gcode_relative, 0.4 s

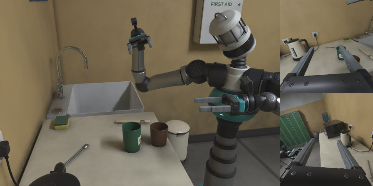R 352 -307 424, 79 61 -9, 55 -77 -34, 70. L 379 -33 263, 53 -84 -7, -85 -53 -9, 80. Camera 1112 205 598, -77 -52 -37, -56 83 1

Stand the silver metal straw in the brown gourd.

T1 G91 G1 X69.5 Y-32.7 Z-24.7 A-6.9 B4.1 C-2.9 S61.4
